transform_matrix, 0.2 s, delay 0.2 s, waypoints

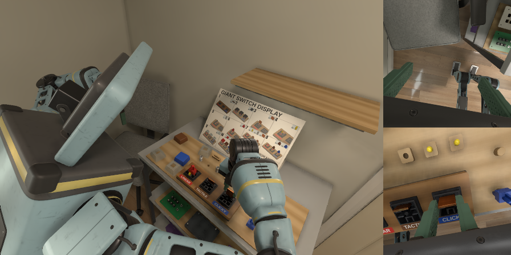R 460 -346 80, 0 -1 -100, 0 -100 1, 29. L 383 309 122, 0 0 -100, 0 -100 0, 110. Base. Camera 58 -479 658, 61 52 -60, 67 -74 5
right matrix: 1.000 0.004 -0.004 0.460 0.004 -1.000 -0.005 -0.346 -0.004 0.005 -1.000 0.080; gripper: 0.029
left matrix: 1.000 0.002 0.000 0.383 0.002 -1.000 -0.001 0.309 0.000 0.001 -1.000 0.122; gripper: 0.110
base: 0.000 0.000 0.000

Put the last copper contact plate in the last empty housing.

right matrix: 1.000 -0.001 0.002 0.460 -0.001 -1.000 0.002 -0.346 0.002 -0.002 -1.000 0.070; gripper: 0.026
left matrix: 1.000 0.002 0.001 0.383 0.002 -1.000 -0.001 0.309 0.001 0.001 -1.000 0.122
